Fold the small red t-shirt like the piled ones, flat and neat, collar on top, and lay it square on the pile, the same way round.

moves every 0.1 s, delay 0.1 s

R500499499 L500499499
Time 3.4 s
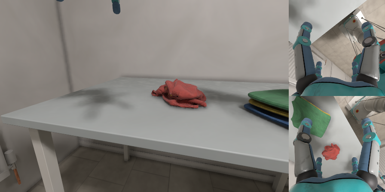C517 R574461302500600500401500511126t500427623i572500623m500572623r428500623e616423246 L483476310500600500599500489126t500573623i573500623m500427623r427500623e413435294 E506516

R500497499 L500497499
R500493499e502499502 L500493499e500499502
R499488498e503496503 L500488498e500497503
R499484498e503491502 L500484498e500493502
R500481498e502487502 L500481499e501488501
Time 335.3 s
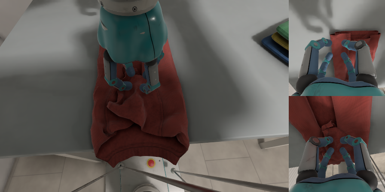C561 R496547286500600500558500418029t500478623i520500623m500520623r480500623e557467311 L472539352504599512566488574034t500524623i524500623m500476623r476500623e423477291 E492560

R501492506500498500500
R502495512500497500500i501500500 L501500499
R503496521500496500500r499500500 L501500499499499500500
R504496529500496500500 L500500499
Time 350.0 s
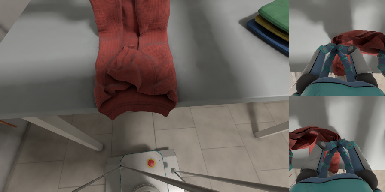C561 R507515331497593537577526441002t500494622i508500624m500509622r492500622e577442309 L476514328496593537564474572001t500508623i508500624m500493624r491500622e408465289 E492560

R497498516 L498498515 B483500500
R497499516 L498499516 B483500500
R498498515501500501500 L498499516 B483500500
R498498516 L497499517 B483500500
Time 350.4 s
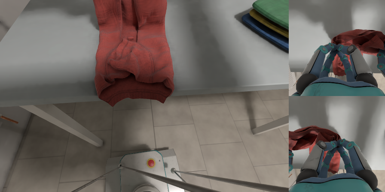C561 R506515337497593537577526442002t500494622i508500624m500509622r492500622e576443309 L475514334497593537564474572001t500508623i508500624m500493624r491500622e409464289 E492560

R498498516e494501501 L497498516 B482500500
R498499516e493501501 L497498516 B482500500
R497498516 L498498515 B483500500
R498499516 L498499516 B483500500
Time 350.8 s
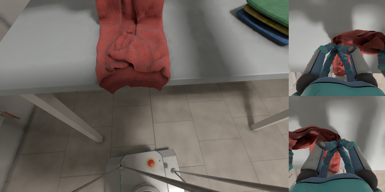C561 R505515346496593537577526442002t500494622i508500624m500509622r492500622e574444310 L474514343497593537564473572001t500508623i508500624m500493624r491500622e411464290 E492560

R498498517 L498499517 B483500500
R498498516 L497499516 B483500500
R497498515 L498498515 B483500500
R497498515 L498498515 B483500500
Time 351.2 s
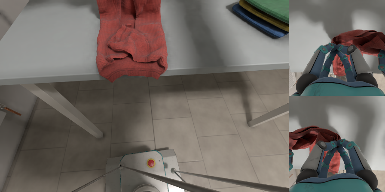C561 R504515353496593537577526441002t500494622i508500624m500509622r492500622e571446311 L473514350497593537564473572001t500508623i508500624m500493624r491500622e414464291 E492560

R498498515 L498498515501500501500 B484500500
R498498514 L498499514 B485500500
R498498514 L498499514 B485500500
R498498514 L498498514500500500500 B485500500
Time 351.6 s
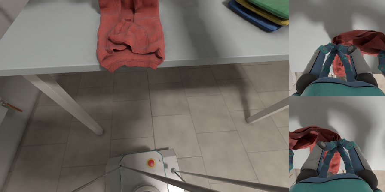C561 R503515360496593537577526441002t500494622i508500624m500509622r492500622e568448311 L472514357496593537564473572001t500508623i508500624m500493624r491500622e417464292 E492560

R498498513 L498498513 B486500500
R498498512 L498498512 B486500500
R498499512 L498499512 B487500500
R498498511 L499498511 B488500500
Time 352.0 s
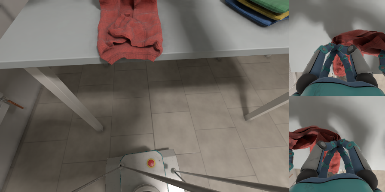C561 R503515365496593537577526441002t500494622i508500624m500509622r492500622e565450311 L471514362496593537564474572001t500508623i508500624m500493624r491500622e421464292 E492560

R499498511501500500500 L498498510 B488500500
R499498509 L499499509 B489500499
R499498508 L499498509 B490500499
R499498509 L499498509 B491500499
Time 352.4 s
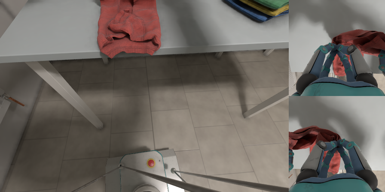C561 R502515371497593537577526442002t500494622i508500624m500509622r492500622e562452311 L471514368496593537564474572001t500508623i508500624m500493624r491500622e425464293 E492560

R499499508 L499499507 B492500499
R499498506 L499498506 B492500499
R499498505 L499498506 B493500499
R499498504 L500498504 B494500499
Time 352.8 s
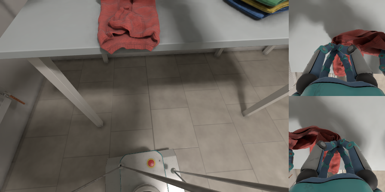C561 R502516375497593537577526441002t500494622i508500624m500509622r492500622e559453311 L470514371496593537564473572001t500508623i508500624m500493624r491500622e429464293 E492560

R499499504 L499499504 B495500500
R499498503 L499499503 B496500500
R500498502 L500498502
R500498501 B498500500
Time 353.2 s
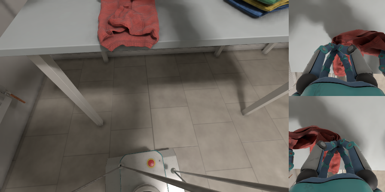C561 R501515377497593537577526441002t500494622i508500624m500509622r492500622e557454311 L470514374497593537564473572001t500508623i508500624m500493624r491500622e432464293 E492560

hold
hold
hold
hold
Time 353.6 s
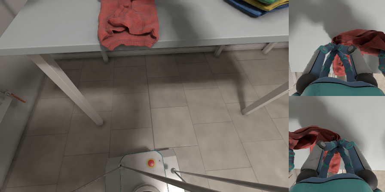C561 R501515377496593537577526441002t500494622i508500624m500509622r492500622e557455311 L470514374497593537564473572001t500508623i508500624m500493624r491500622e432464293 E492560

hold
E502489
E510465
E519434
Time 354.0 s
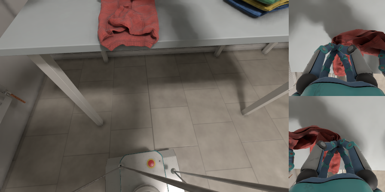C561 R501515377497593537577526441002t500494622i508500624m500509622r492500622e557455311 L470514374497593537564473572001t500508623i508500624m500493624r491500622e432464293 E492560

E526411
E527406
E521423
hold
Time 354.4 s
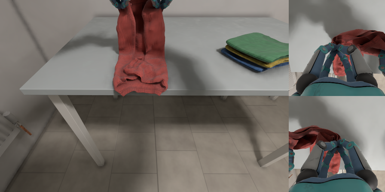C542 R515522372500593537571526434002t500494622i508500624m500509622r492500622e564461301 L484521372500593538570473566001t500508623i508500624m500493624r491500622e438471295 E497541

hold
hold
hold
hold
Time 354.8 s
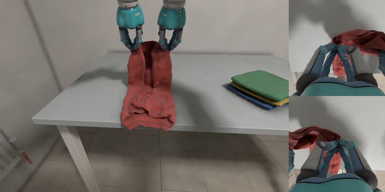C533 R521526370502593537568526431002t500494622i508500624m500509622r492500622e567465297 L490524372502593538573473563001t500508623i508500624m500493624r491500622e441474297 E500532

hold
hold
R500501493504500500500 L500501493505500500500
R500504486509500500500 L500504487509500500500
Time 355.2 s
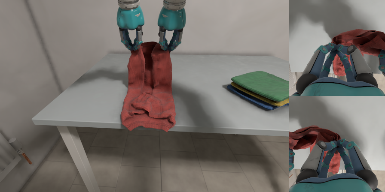C533 R521526370502593537568526431002t500494622i508500624m500509622r492500622e567465297 L490525372502593538573473563001t500508623i508500624m500493624r491500622e441474297 E500532

R500505483511500499500 L499506483510500499500
R500506484511500499500 L500505484511500499500
R501506485510500500500 L500506485511500500500
R501506485510500500500 L501506485510501499500
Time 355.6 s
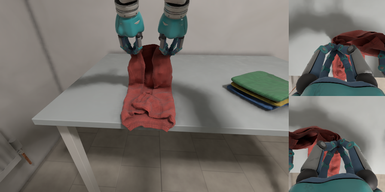C533 R521528365503586551568535436002t500494622i508500624m500509622r492500622e574462296 L490527366502586551573464558001t500508623i508500624m500493624r491500622e429476297 E500532

R500506485510500500500 L500507484510501499500
R499506484510499499500 L499507484510500500500
R500506485511500499500 L500506485510500500500
R501507486511500500500 L500507486511500500500
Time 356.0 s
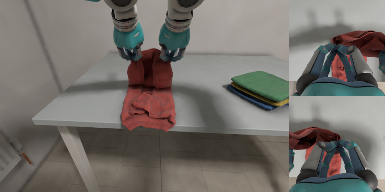C533 R521531359503578563569544442002t500494622i508500624m500509622r492500622e578461296 L490530360503577563573455552001t500508623i508500624m500493624r491500622e423479297 E500532

R501508486510500500500 L500507486511500499500
R500507486510500499500 L500507486511500499500i461500463
R499507486511500499500 L500508487510500500500
R499508487511500499500 L500508487510500500500
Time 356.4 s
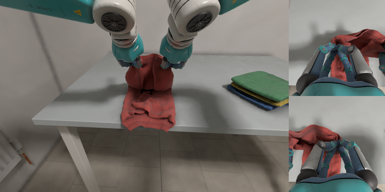C533 R521534354503567575569553450002t500494622i508500624m500509622r492500622e580464296 L489534355503566575572447544001t500508623i508500624m500493624r491500622e419483296 E500532

R500508487510500500500 L500507486510500499500
R500507487510499500500 L500507486510500499500e500509498
R500508487510499499500 L501509487509500500500e509491503
R500508488509500499500e492512501 L502509487509500500500e520473507
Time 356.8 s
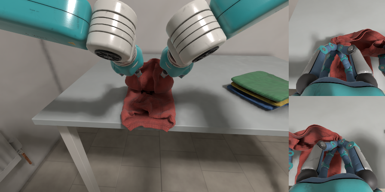C533 R521538348503554584569560459002t500493622i508500624m500509622r492500622e579470296 L489538350504554584572440535001t500507623i508500624m500493624r491500622e418488295 E500532

R500509488509500500500e485504501 L500509488509500500500e528466507
R500508488510500500500e477497502 L499509488509500500500e535467504
R499508488510500499500e469492502 L498509488509500500500e539475501
R500507489509500499500e463493500 L498509489509500500500e538485498
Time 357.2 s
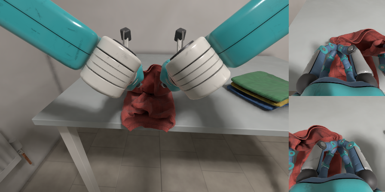C533 R521542344504542591569565468002t500494622i508500624m500509622r492500622e572472297 L489542345504542591572436526001t500507623i508500624m500493624r491500622e430476297 E500532

R501507489509500499500e466498498 L499509489509499499500e536495496
R501507490510500500500e471505497 L500509489509499499500e533502495
R500510489510500500500e473512496 L500511488509500500500e527509495
R500509490510500500500e475514495 L499510489509500500500e525512494
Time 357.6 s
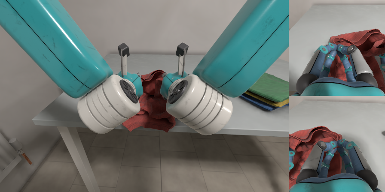C533 R521546339504529596570568477002t500494622i508500624m500509622r492500622e558471297 L489546341504529596571432517001t500507623i508500624m500493624r491500622e445472296 E500532

R499509490509501499500e477516494 L500510489509500499500e523515493
R500510489509501499500e480519494 L500510489509500500500e520518492
R500510489509500500500e482521493 L500511489509499500500e517521492
R499509491509499500500e485521493 L500510490508499500500e514521492
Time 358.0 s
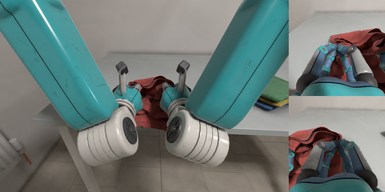C533 R520551335505515599570570486002t500494622i508500624m500509622r492500622e548478294 L489551336504515599571430507001t500507623i508500624m500493624r491500622e455478293 E500532

R499505494506500500500e491514495 L500505494505500500500e509513495
hold
L500499499
L500499499
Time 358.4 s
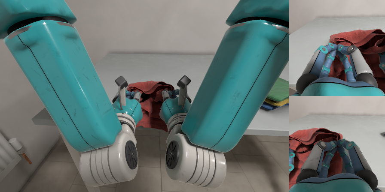C533 R520553332505507600570571492002t500494622i508500624m500509622r492500622e544483292 L489553334504507600571430502001t500507623i508500624m500493624r491500622e459483291 E500532

hold
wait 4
L500498499501500500500
hold
hold
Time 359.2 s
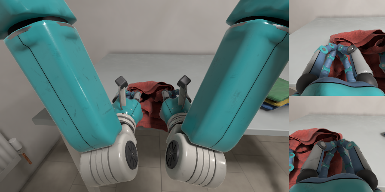C533 R520553333505507600570571492002t500494622i508500624m500509622r492500622e544483292 L489553334504507600571430502001t500507623i508500624m500493624r491500622e459483291 E500532

hold
hold
hold
hold
hold
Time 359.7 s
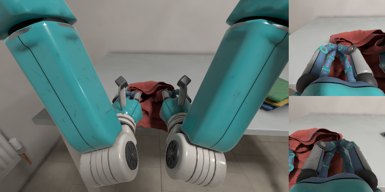C533 R520553333505507600570571492002t500494622i508500624m500509622r492500622e544483292 L489553334504507600571430502001t500507623i508500624m500493624r491500622e459484291 E500532

hold
hold
B495500500
B484500500
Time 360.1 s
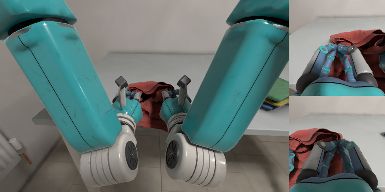C533 R520553332505507600570571492002t500494622i508500624m500509622r492500622e544483292 L489553334504507600571430502001t500507623i508500624m500493624r491500622e459484291 E500532

B475500500
B476500500
B487500500
hold
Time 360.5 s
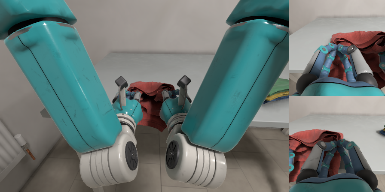C532 R520553333505507600570571492002t500494622i508500624m500509622r492500622e544483294 L489553334504506600571430502001t500507623i508500624m500493624r491500622e459484293 E500532

hold
hold
hold
hold
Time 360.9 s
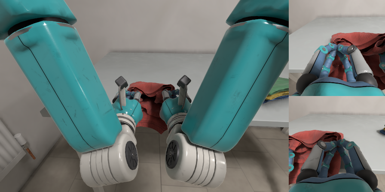C533 R520553333505507600570571492002t500494622i508500624m500509622r492500622e544483293 L489553334504507600571430502001t500507623i508500624m500493624r491500622e459484291 E500532

hold
hold
hold
hold
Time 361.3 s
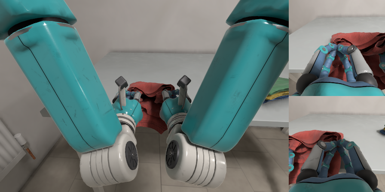C533 R520553333505507600570571492002t500494622i508500624m500509622r492500622e544483292 L489553334504507600571430502001t500507623i508500624m500493624r491500622e459484291 E500532

hold
hold
hold
Rt500524481i462500465m500466470r532500471 Lt500474479i463500465m500536466r533500471
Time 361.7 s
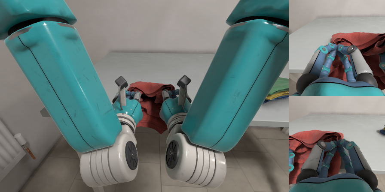C533 R520553333505507600570571492002t500494622i508500624m500509622r492500622e544483292 L489553334504507600571430502001t500507623i508500624m500493624r491500622e459484291 E500532

Rt500513490i475500480m500478483r521500484 Lt500485488i475500479m500523480r521500483
Rt500494498i499500495m500500496r498500497 Lt500504497i500500495m500499495r499500497
Rt500484501i514500499m500514500r485500501 L500499499t500515500i515500499m500485499r486500501
Rt500482502i516500500m500516501r483500502 Lt500516501i517500501m500481502r484500503
Ri516500501m500515503r485500503 Lt500514502i515500502m500483503r486500503
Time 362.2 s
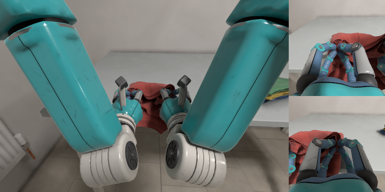C533 R520553333505507600570571492018t500483622i514500622m500515621r485500621e544483292 L489553334504507600571430502016t500516622i514500622m500487621r485500621e459484291 E500532

Rt500496501i507500501m500506502r493500502 Lt500505500i507500501m500493501r494500501
Rr499500500 Li502500500
R500499499t500501500m500499500 Lt500499500
Ri499500500 Li499500500
L500499499
R499499499 Lt500499500
hold
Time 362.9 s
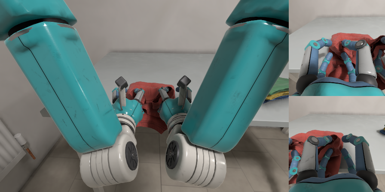C533 R520553332505507600570571492035t500476623i524500623m500524623r476500623e544483292 L489553334504507600571430502035t500524623i524500623m500476623r476500623e459484291 E500532

R500499498 L500499498
R500499498499500500500 L500499498499500500500
R500499497497500500500 L499499497497500500500
R500498496495500500500 L499498496495500500500
